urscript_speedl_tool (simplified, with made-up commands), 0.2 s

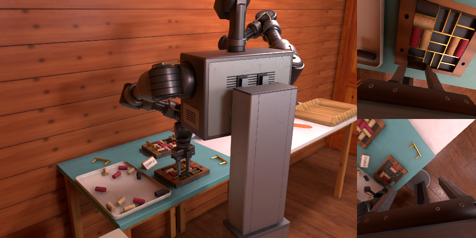R 220 414 1464, 0 100 0, 99 0 17, 110. L 12 700 1326, 0 100 0, 77 0 64, 47. Base. Camera 766, 0 32 95, 100 1 0

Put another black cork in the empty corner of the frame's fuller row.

right: speedl(in_tool([0.000, 0.000, 0.000, 0.00, 0.00, 0.00]), a=5)
right: rq_move(0)
left: speedl(in_tool([0.008, -0.015, 0.040, 0.00, 0.00, 0.00]), a=5)
left: rq_move(168)
set_base([0.000, 0.000, 0.00])
